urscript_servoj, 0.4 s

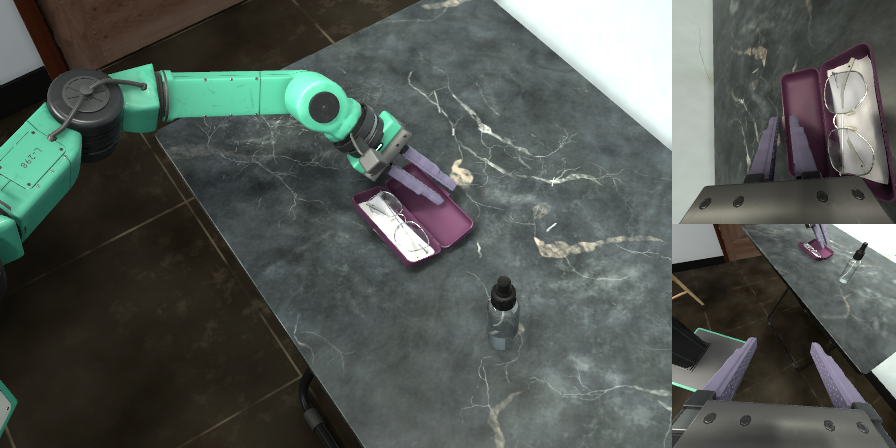R joints 58 35 -39 93 105 -91 127, 485 -38 129, -16 75 -64, 98 22 2, 80. L joints 76 87 -98 58 -51 35 -100, 519 586 35, 67 8 -74, -56 -60 -57, 16. Torso joints 608. Camera 705 -246 1064, -24 57 -78, 96 25 -12
servoj([1.0074, 0.6170, -0.6773, 1.6282, 1.8336, -1.5837, 2.2249]) # right
rq_move(0) # right
servoj([1.3335, 1.5146, -1.7114, 1.0200, -0.8830, 0.6025, -1.7397]) # left
rq_move(203) # left
set_torso([0.608])

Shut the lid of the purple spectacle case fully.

servoj([1.3326, 1.5096, -1.7115, 1.0133, -0.8801, 0.6053, -1.7412]) # left
rq_move(225) # left
